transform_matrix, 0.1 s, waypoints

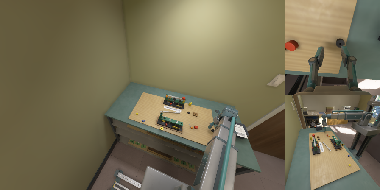R 640 -221 65, 0 0 -100, 15 -99 0, 43. Base. Camera 32 200 844, 68 27 -69, 37 -93 0
matrix: 0.988 0.154 0.003 0.640 0.154 -0.988 0.003 -0.221 0.003 -0.003 -1.000 0.065; gripper: 0.043
base: 0.000 0.000 0.000

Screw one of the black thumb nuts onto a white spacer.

matrix: 0.960 0.281 0.003 0.645 0.281 -0.960 0.001 -0.244 0.003 -0.001 -1.000 0.060
